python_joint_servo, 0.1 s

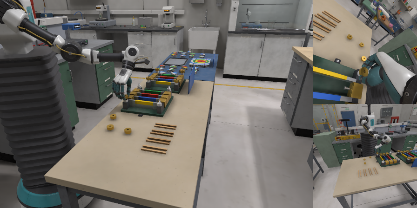R joints 48 2 39 -28 -109 125, 522 -350 935, 0 0 -100, -66 -76 0, 25, tips 16 27 125, 21 67 125, 4 67 125, -12 62 122, -28 63 109. Torso joints 459. Base. Camera 448 -1401 1381, 20 88 -43, 97 -23 -1
arm.servo_j([0.833, 0.039, 0.677, -0.495, -1.906, 2.183])
arm.gripper.move(0.025)
arm.move_thumb(0.016, 0.027, 0.125)
arm.move_index(0.021, 0.067, 0.125)
arm.move_middle(0.004, 0.067, 0.125)
arm.move_ring(-0.012, 0.062, 0.122)
arm.move_little(-0.028, 0.063, 0.109)
torso.move(0.459)
base.move(0.000, 0.000, 0.000)

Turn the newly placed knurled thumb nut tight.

arm.servo_j([0.669, 0.024, 0.951, -0.609, -1.814, 1.821])
arm.gripper.move(0.030)
arm.move_thumb(0.015, 0.024, 0.125)
arm.move_index(0.021, 0.070, 0.125)
arm.move_middle(0.004, 0.071, 0.125)
arm.move_ring(-0.012, 0.066, 0.122)
arm.move_little(-0.028, 0.067, 0.109)
